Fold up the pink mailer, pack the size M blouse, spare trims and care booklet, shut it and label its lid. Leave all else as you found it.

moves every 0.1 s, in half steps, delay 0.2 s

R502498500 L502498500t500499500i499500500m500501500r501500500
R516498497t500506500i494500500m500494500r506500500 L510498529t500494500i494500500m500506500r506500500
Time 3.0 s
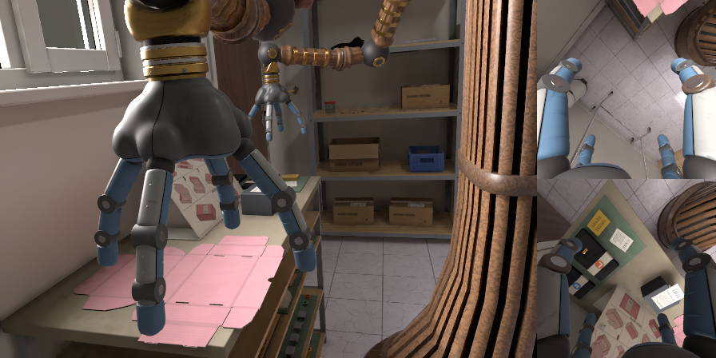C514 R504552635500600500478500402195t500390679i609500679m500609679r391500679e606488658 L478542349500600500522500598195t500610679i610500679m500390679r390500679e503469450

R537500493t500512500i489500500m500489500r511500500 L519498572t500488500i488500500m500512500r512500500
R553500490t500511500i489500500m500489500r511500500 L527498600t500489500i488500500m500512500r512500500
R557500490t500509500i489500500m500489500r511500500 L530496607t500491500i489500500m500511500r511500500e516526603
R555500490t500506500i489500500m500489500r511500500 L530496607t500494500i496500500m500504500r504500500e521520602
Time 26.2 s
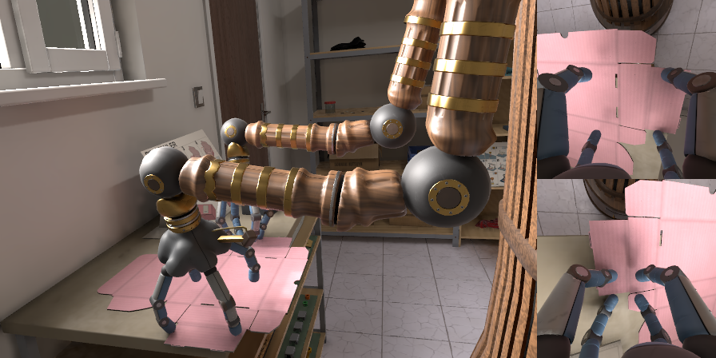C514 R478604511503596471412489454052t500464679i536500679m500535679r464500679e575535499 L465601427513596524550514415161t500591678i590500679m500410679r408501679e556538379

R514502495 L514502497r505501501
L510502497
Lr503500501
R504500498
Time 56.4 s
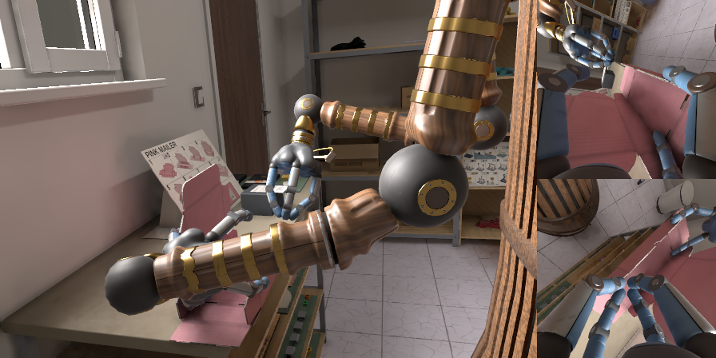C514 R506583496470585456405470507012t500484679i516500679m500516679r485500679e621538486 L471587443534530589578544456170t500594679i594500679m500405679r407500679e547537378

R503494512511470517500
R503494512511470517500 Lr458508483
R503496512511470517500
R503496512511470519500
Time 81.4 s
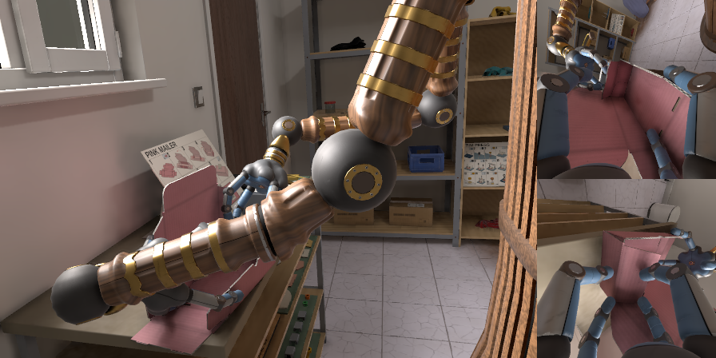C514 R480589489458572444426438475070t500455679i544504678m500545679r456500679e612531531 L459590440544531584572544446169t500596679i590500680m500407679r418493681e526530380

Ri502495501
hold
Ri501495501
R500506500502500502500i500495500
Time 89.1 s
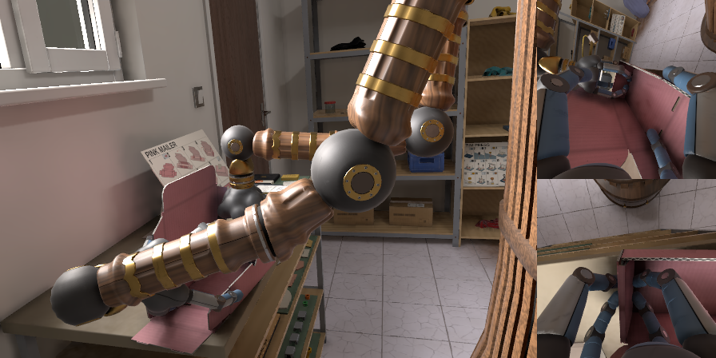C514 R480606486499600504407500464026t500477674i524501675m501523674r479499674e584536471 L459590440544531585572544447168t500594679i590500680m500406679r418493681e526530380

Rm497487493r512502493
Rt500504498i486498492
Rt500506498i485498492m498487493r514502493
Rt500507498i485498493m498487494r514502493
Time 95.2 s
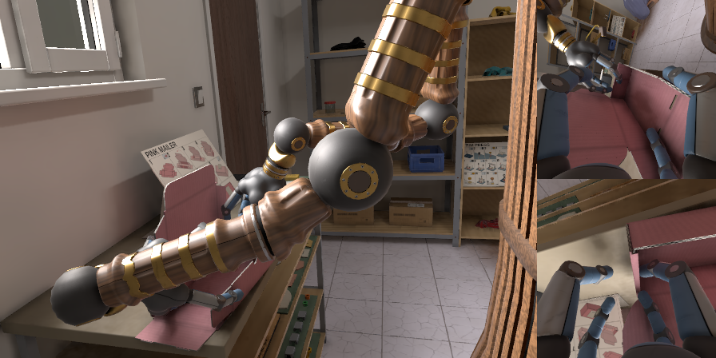C514 R478592495456587520412461473056t500454679i543497678m510530676r454500679e607536516 L459590440545530584572544446169t500594679i590500680m500406678r420494681e525530380

R503482482492492469500t500502500i500502501m495512502r501500500
R503486482494490467500r498500501
R503488484494490467500
R503490484494490469500
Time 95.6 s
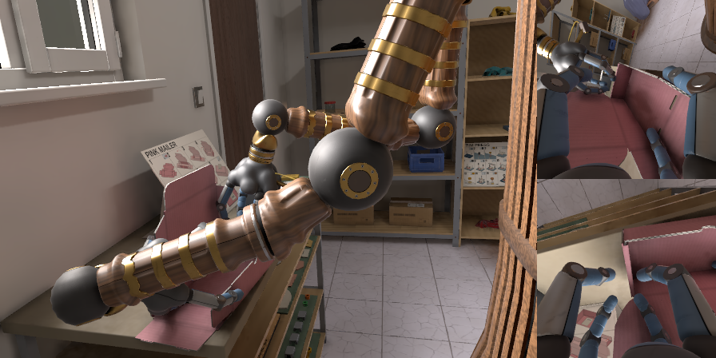C514 R479588491475596511407479471060t500458678i541500678m500538678r459500678e598539498 L459590440545530584572544446169t500594679i590500680m499406678r420494681e525530380

R503490484494490469500
R503490486494492471500
R503492490497496484500
hold
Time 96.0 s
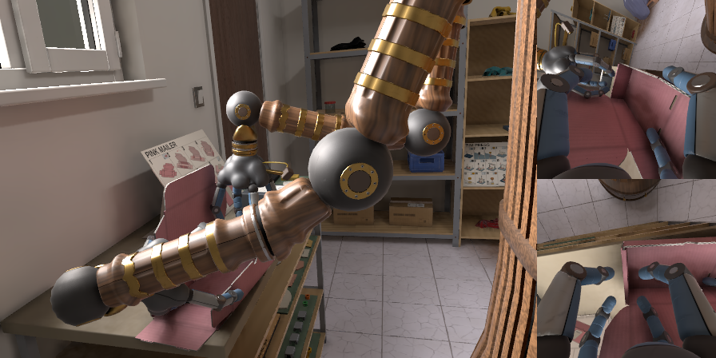C514 R480586488497600504407498464065t500457679i543500679m500542678r458500679e584537478 L459590440545530584572544446169t500594679i590500680m499406678r420494681e525530380

hold
hold
hold
R500500500
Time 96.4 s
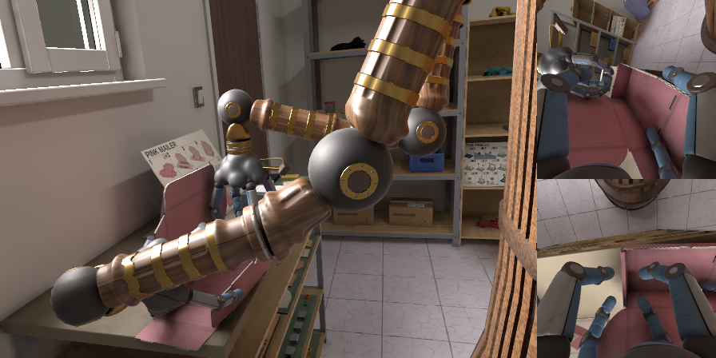C514 R480586487499600504407500464065t500457679i543500679m500542678r458500679e583536476 L459590440545530584572544446169t500594679i590500680m499406678r420494681e525530380

hold
R500500502
hold
hold
R489506485498498504500e491496481
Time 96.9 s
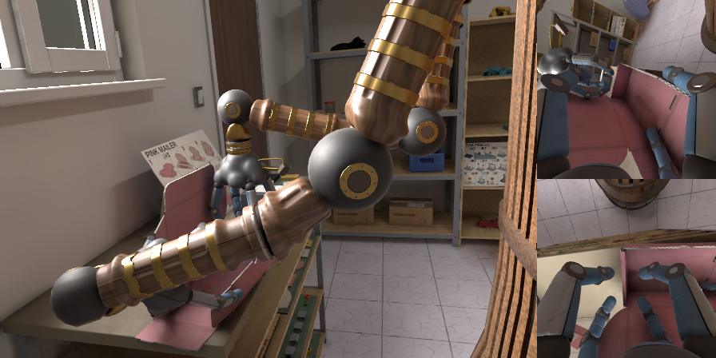C514 R480586487499600505407500464065t500457679i543500679m500542678r458500679e583536476 L459590440545530584572544446169t500594679i590500680m499406678r420494681e525530380

R476512474496494506500e488494475
R480516476
R489516489498498504500 L504504498
R496516494 L504492498m501503501
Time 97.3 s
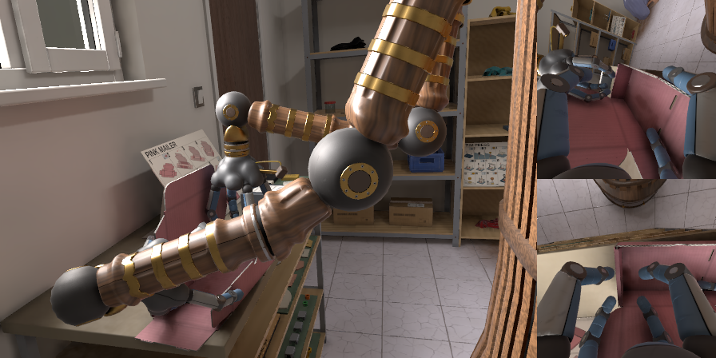C514 R476588484496600502408498461065t500457679i543500679m500542678r458500679e581535473 L459590440545530584572544446169t500594679i590500680m499406678r420494681e525530380

R502514498 L504480498m501502501r489504499
R502508500 L502474506498498494500t500499500m501500500r499500500
L499476514499496492500t500501500m500499500r507496501
L497478518498496494500t500502500i502500500m500498500r507496501
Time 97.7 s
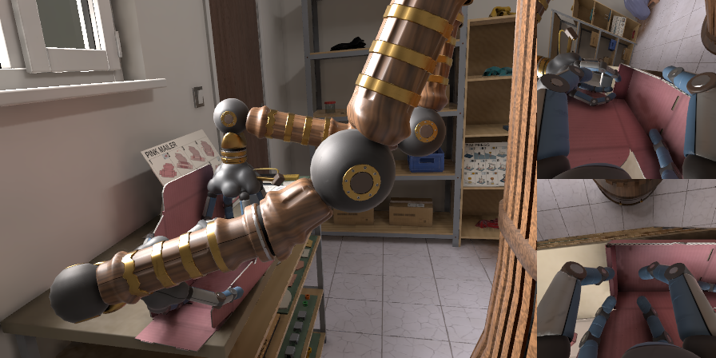C514 R475590483495600502408497461064t500458678i543500679m500542678r458500679e581535473 L459587440545530584573543446168t500594679i590500680m499406679r411498680e527531380

R502506500t500499501 L495478514496498494500t500503500i503500500m500497499r503498500
Rt500498502 L486478495497498490500t500503500i504500500m500496500r499500500
L474476474497498488500t500504500i506500500m500495500r489502500
R502506500500500502500 L467474461495498488500t500502500m500498500r487504499
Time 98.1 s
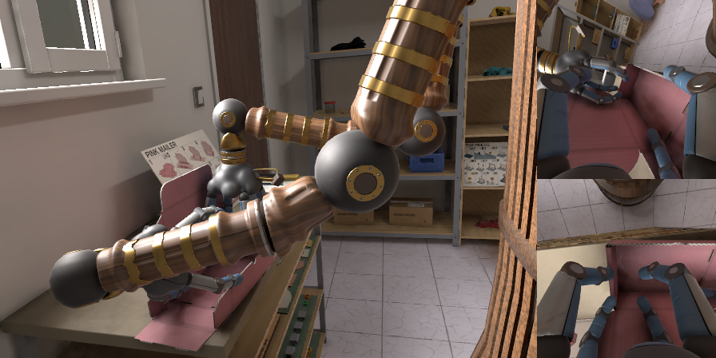C514 R475590483496600502408497461064t500458678i543500679m500542678r458500679e581535473 L458583443544530585576537447173t500596679i592500680m499404678r418494681e526530381

L469474456495498490500i503500499r488504498
L468472449496498494500t500499500m501502500r493504498e462482465
Rt500497502 L470474448498500496500t500499500i501500499e462480447
R502494500 L467472437e458476441
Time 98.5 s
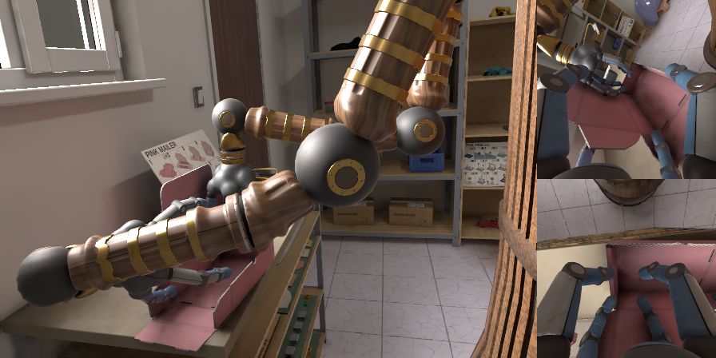C514 R475590483496600503408498461064t500458679i543500679m500542678r458500679e581535472 L451577434545528585580529448178t500599679i597500679m499401678r405498680e518527377

R502476500t500499501i499500500r501500500 L465472433t500497500i499500500m500502501r500501500e456472439
R495476488500500506500t500507499i495500500m500496500r505500500 L469482438495502508500t500492500i493500500m500508500r506500500e468474449
R486490467503500510500 L478498448490504521500t500488500i488500500m500513500r511500500
R483512461503500512500t500506499i495500500r505500500 L483506459488506531500t500490500i488500500m500512500r511500500
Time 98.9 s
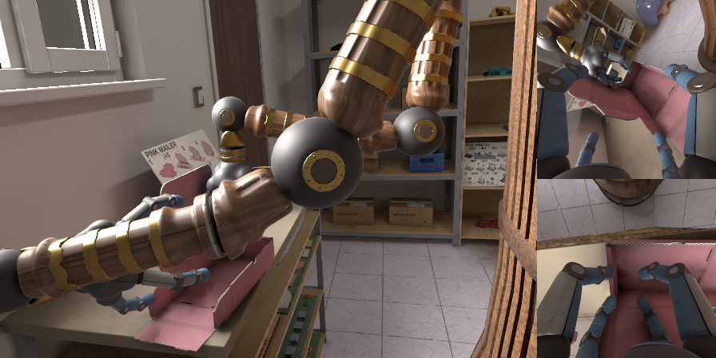C514 R475587482495600502408497461066t500457680i542500679m500542678r458500679e581535472 L442572420546529584580528447174t500597679i597500679m500403679r403500679e511522365

R486532467503500510500i496500500m500496501r503500500 L485510461487506535500t500493500i488500500m500512500r511500500
R493550479502500506500t500504499i495500498m500496499r506500498 L485512463487506535500t500496500i488500500m500513500r511500500
R499562492500500504500t500501500i499500500m500500501r501500500 L483512463488506533500t500496500i488500500m500512500r511500500
R500560500m500499500 L488516473486506531500t500494500i488500500m500512500r511500500
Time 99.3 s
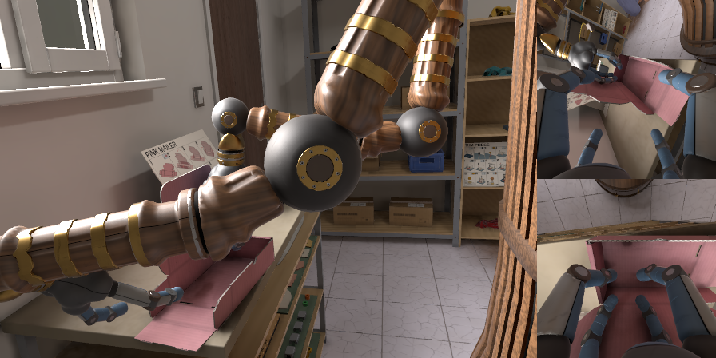C514 R470592474488599505408491461054t500464679i537500679m500538679r463500679e583536472 L438574410540546579570541441148t500585679i582500679m500418679r416500679e513523361

R502546502 L495522488486508531500t500492500i488500500m500512500r512500500
R502532502t500499500 L506530504486508533500t500491500i488500500m500512500r512500500
R504524502 L509532515486508533500t500491500i488500500m500512500r512500500
R504514500 L511524515488506521500t500490500i488500500m500512500r512500500
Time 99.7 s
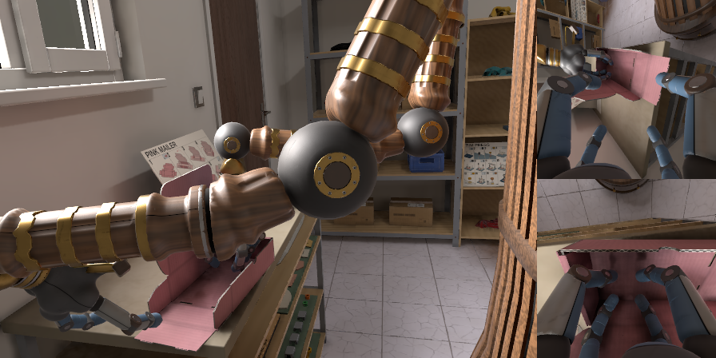C514 R470604474488599505408491461052t500465679i536500679m500536679r464500679e584536474 L435580405531562572555550433125t500577679i568500679m500433679r430500679e518526361

Lt500489500i488500500m500512500r512500500
Rt500497502i501498501 L500502502t500488500i488500500m500512500r512500500
L500500502t500488500i488500500m500512500r513500500
Rt500496502i501498502 Lt500488500i488500500m500512500r513500500
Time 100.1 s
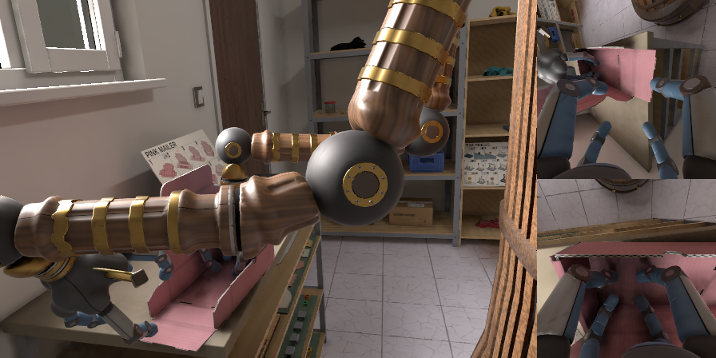C514 R470605474488599505409491461050t500466677i535501678m500536679r464500679e583536474 L436584407525570567546552428099t500565679i554500679m500447679r444500679e522528362

Rt500496502i501498502 Lt500488500i488500500m500512500r513500500
Lt500488500i488500500m500512500r513500500
Rt500496503i502498502 L502496502t500488500i488500500m500512500r513500500
Lt500488500i487500500m500512500r513500500
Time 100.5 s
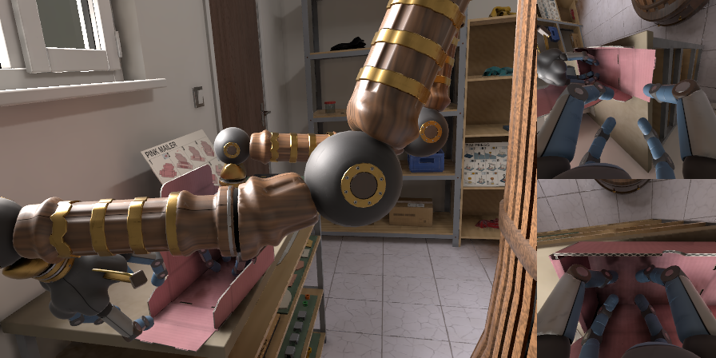C514 R470605474488599505409491461051t500466678i535500678m500536679r464500679e583536473 L436584407525570567547552429070t500550679i540500679m500460679r459500679e522528362

Rt500495503 L502498502500500502500t500488500i487500500m500513500r514500500
Lt500488500i487500500m500513500r514500499
Ri503498501 Lt500488500i488500499m500512499r512500499
Lt500488500i493500499m500507499r507500499
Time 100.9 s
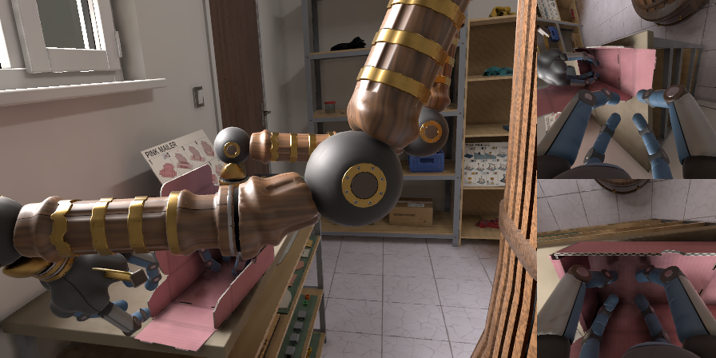C514 R470604474488599505408491461051t500466679i535500679m500536679r464500679e583536473 L436584407525570567546553429041t500535679i526500680m500474680r474500680e523528363

Rt500494502 Lt500487499i495500499m500504499r504500499
Ri504498502 Lt500496498i492500497m500508497r508500497
Lt500499500i499500500m500501500r501500500
Rt500494503i504498502 L500502504t500498500i499500500
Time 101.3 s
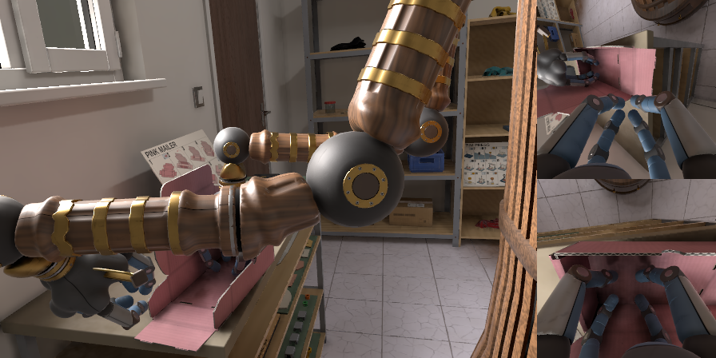C514 R470604474488599505408491461051t500465678i535500679m500536679r464500679e583536473 L436584407525570567546553429016t500519679i516500679m500483679r483500679e523528363

Rt500494503 L497512512t500489496i488500493m500511493r512500493
L493522520498500500500t500499500i502500501m500499501r499500501
Rt500493503i505498502 L490524521t500501500i501500500m500500501r500500501
L491524519t500501500i500499500m500501500r500499500
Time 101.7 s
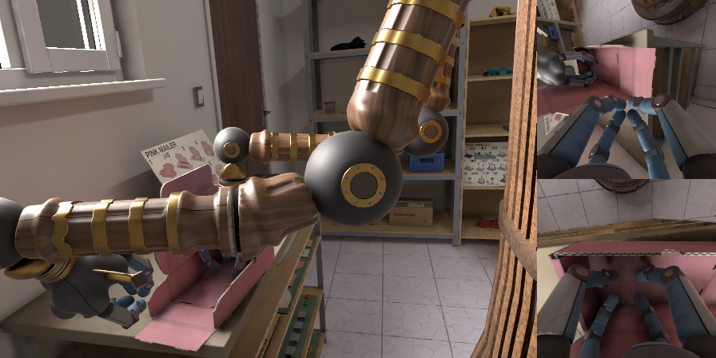C514 R470604474488599505408491461051t500465678i535500679m500536679r464500679e583536473 L435586408525570567546552429006t500514677i511501676m500488676r489500676e521528363

L493524520t500501501i502500501m500499501r499500501
L488524521498500500500t500495498i492500496m500508495r508500495
L476522524498502494500t500490494i485500491m500516490r516500490
Rt500492503i506498502 L466520528501502490500t500500501i503500502m500497501r497500501
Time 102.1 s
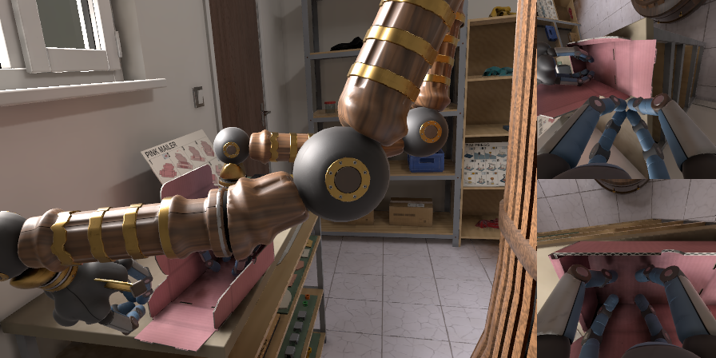C514 R470604474488599505408491461051t500465679i535500679m500536679r464500679e583536473 L433592413525570567546552428010t500517678i513500677m500487678r487500678e517526364

L464518529501504488500
L466516528501504490500
Ri506499502 L478510524500502494500i503499501
L491506519500500496500
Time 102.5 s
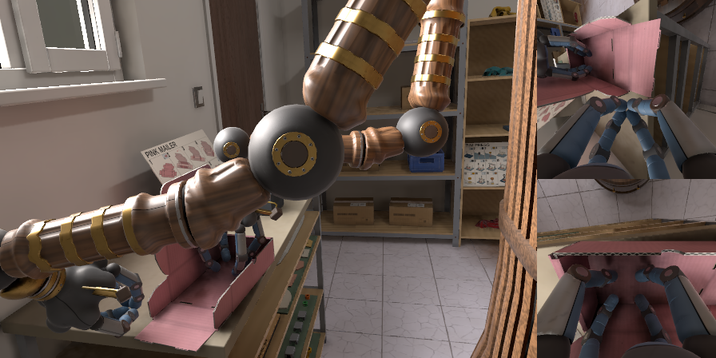C514 R470604474488599505408491461052t500465679i535499679m500536679r464500679e583536473 L426597419533567566548548427011t500516678i514501678m500486678r486500678e499514367

L495506520498500496500
Ri507499502 L495506520498502498500
L495506520500502498500
Ri507500502 L493506518500502496500
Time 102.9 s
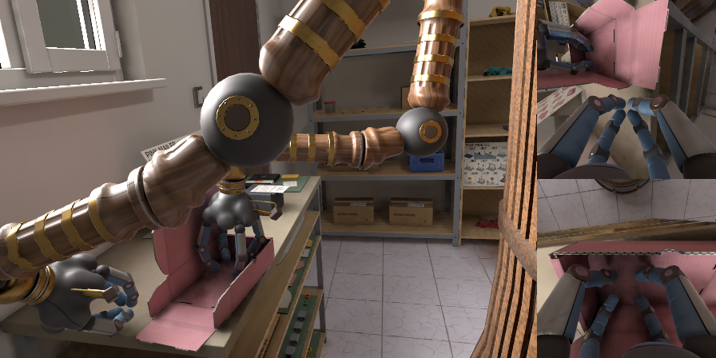C514 R470604474488599505408491461052t500465678i535499679m500536679r464500679e583536473 L423599423537565566550547427012t500516679i516500679m500485679r485500678e490507371

L502502526498502496500
Rt500491504 L517500541498502496500
L529506540
L532502524498500502500
